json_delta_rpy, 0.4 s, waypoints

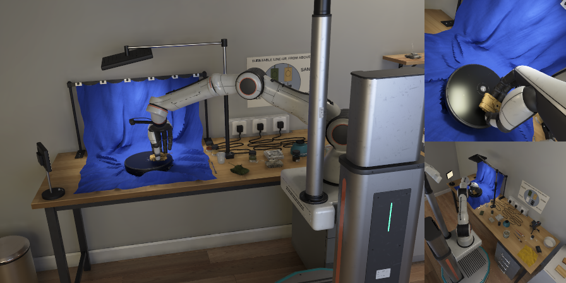R 586 631 78, 0 -1 -100, 100 2 0, 40, tips 22 35 176, 30 96 178, 6 96 177, -18 93 172, -39 93 155. Base. Camera -1137 649 757, 93 -15 -35, -17 -98 -4

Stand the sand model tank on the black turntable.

{"arm": {"position": {"x": 0.4, "y": -0.8, "z": -12.3}, "rotation": {"roll": 0.1, "pitch": -0.1, "yaw": 0.0}, "grip": 0.18, "thumb": {"thumb_x": 0.5, "thumb_y": 6.0, "thumb_z": -1.0}, "index": {"index_x": -0.5, "index_y": -4.0, "index_z": -1.0}, "middle": {"middle_x": 0.1, "middle_y": -2.8, "middle_z": -0.9}, "ring": {"ring_x": 1.0, "ring_y": 0.0, "ring_z": 0.0}, "little": {"little_x": 0.1, "little_y": -0.1, "little_z": 0.0}}}
